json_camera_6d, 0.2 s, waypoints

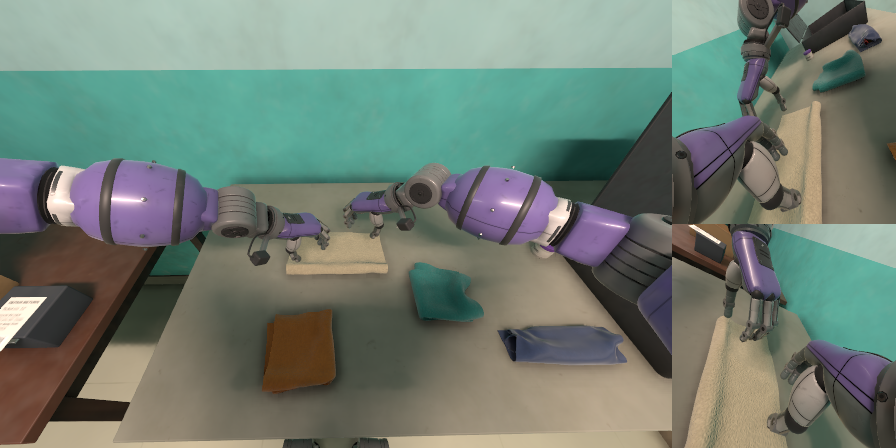R 67 12 596, -5 62 78, -84 -44 30, 52, tips 15 13 124, 21 80 125, 4 81 125, -13 81 122. L -63 66 550, 5 62 78, -84 45 -30, 52, tips 15 -13 124, 21 -80 125, 4 -80 125, -12 -81 122. Base. Head 0 49. Camera 521, 0 -66 -75
{"right": {"position": [0.067, 0.012, 0.596], "rotation": [-0.537, 0.642, -0.547, -0.842, -0.445, 0.304], "gripper": 0.052, "thumb": [0.015, 0.013, 0.124], "index": [0.021, 0.080, 0.125], "middle": [0.004, 0.081, 0.125], "ring": [-0.013, 0.081, 0.122]}, "left": {"position": [-0.063, 0.066, 0.550], "rotation": [0.537, 0.643, -0.546, -0.842, 0.447, -0.302], "gripper": 0.052, "thumb": [0.015, -0.013, 0.124], "index": [0.021, -0.080, 0.125], "middle": [0.004, -0.080, 0.125], "ring": [-0.012, -0.081, 0.122]}, "base": [0.000, 0.000, 0.000], "head": [0.001, 0.852]}

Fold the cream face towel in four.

{"right": {"position": [0.051, 0.012, 0.597], "rotation": [-0.398, 0.695, -0.598, -0.916, -0.333, 0.222], "gripper": 0.053, "thumb": [0.015, 0.013, 0.124], "index": [0.021, 0.081, 0.125], "middle": [0.004, 0.081, 0.125], "ring": [-0.013, 0.080, 0.122]}, "left": {"position": [-0.049, 0.067, 0.548], "rotation": [0.398, 0.696, -0.598, -0.916, 0.335, -0.220], "gripper": 0.052, "thumb": [0.015, -0.013, 0.124], "index": [0.021, -0.080, 0.125], "middle": [0.004, -0.080, 0.125], "ring": [-0.012, -0.080, 0.122]}, "base": [0.000, 0.000, 0.000], "head": [0.002, 0.851]}
